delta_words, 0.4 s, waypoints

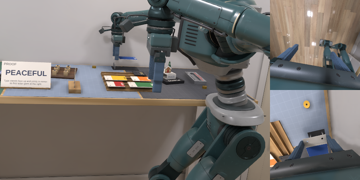R -77 374 1870, 1 100 0, -18 0 98, 75. L 67 220 832, 0 100 0, -4 0 100, 110. Base. Camera 1264, 2 29 96, 100 -8 0

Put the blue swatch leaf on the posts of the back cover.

R left 3 down 24 away 7 tipaway 0 close 8 L right 0 B500500500
